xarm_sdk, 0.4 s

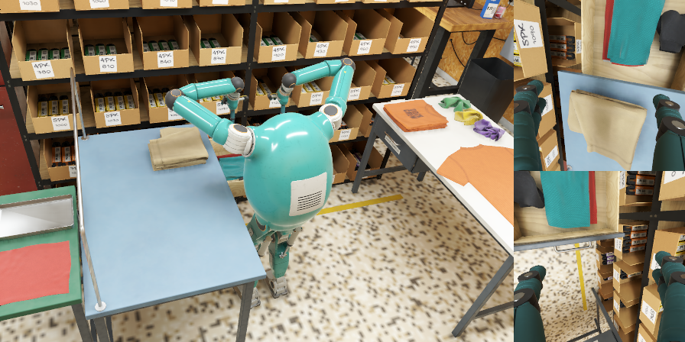R 378 -166 1040, 36 -5 -93, 92 -12 37, 126, tips 0 -75 145, 12 74 147, -12 74 147. L 417 97 1041, 37 -5 -93, -92 12 -37, 126, tips 0 75 146, 12 -74 147, -12 -74 147. Base. Camera -1260 919 2279, 65 -40 -65, -45 -89 10
right.set_servo_cartesian([377.7, -166.2, 1040.2, 158.6, 0.3, 82.7])
right.set_gripper_position(850)
right.move_thumb(0.0, -74.9, 145.5)
right.move_index(11.5, 74.0, 146.8)
right.move_middle(-11.5, 73.7, 146.5)
left.set_servo_cartesian([417.1, 96.7, 1040.6, -158.3, 0.1, -97.3])
left.set_gripper_position(850)
left.move_thumb(0.0, 75.5, 145.8)
left.move_index(11.5, -74.4, 146.8)
left.move_middle(-11.5, -74.3, 146.6)
base.move(0.0, 0.0, 0.0)

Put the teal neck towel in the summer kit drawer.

right.set_servo_cartesian([376.3, -171.9, 1049.7, 158.6, 0.4, 82.7])
right.move_thumb(0.0, -75.0, 146.1)
right.move_index(11.5, 73.5, 146.7)
right.move_middle(-11.5, 74.0, 146.4)
left.set_servo_cartesian([416.1, 97.7, 1050.0, -158.3, 0.1, -97.2])
left.move_thumb(0.0, 75.4, 145.6)
left.move_index(11.5, -73.6, 147.1)
left.move_middle(-11.5, -73.9, 146.7)
base.move(0.0, 0.1, 0.0)
